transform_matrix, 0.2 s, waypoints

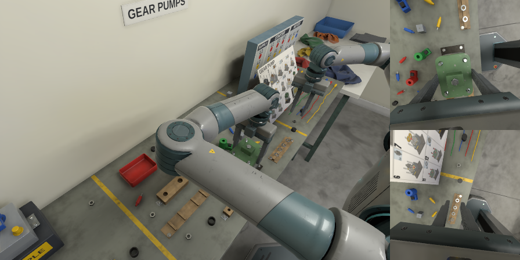R 413 -383 170, 0 0 -100, -100 -9 0, 35. L 464 -43 134, 0 0 -100, -100 0 0, 96. Base. Camera 271 525 777, 45 -56 -69, -76 -65 4
right matrix: 0.086 -0.996 -0.002 0.413 -0.996 -0.086 0.003 -0.383 -0.003 0.002 -1.000 0.170; gripper: 0.035
left matrix: -0.004 -1.000 0.002 0.464 -1.000 0.004 0.001 -0.043 -0.001 -0.002 -1.000 0.134; gripper: 0.096
base: 0.000 0.000 0.000

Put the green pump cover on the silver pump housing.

right matrix: 0.086 -0.996 -0.002 0.413 -0.996 -0.086 0.002 -0.383 -0.002 0.002 -1.000 0.170
left matrix: -0.004 -1.000 0.003 0.464 -1.000 0.004 0.001 -0.043 -0.001 -0.003 -1.000 0.131; gripper: 0.086
